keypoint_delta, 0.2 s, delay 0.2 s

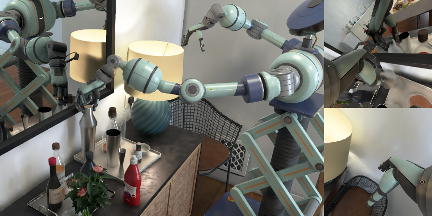R 199 465 1779, 0 100 0, -80 0 60, 96, tips 15 -12 123, 21 106 124, 4 106 125, -13 107 122. L -249 621 1279, 2 100 -4, 95 0 32, 28, tips 16 -24 124, 24 -66 125, 5 -67 125, -10 -43 56. Camera 862, 3 42 91, 100 -8 0

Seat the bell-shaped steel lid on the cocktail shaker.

R498501500500500500500500500 L499516499489500496516501505t504467488i497518494m500516493r500500500
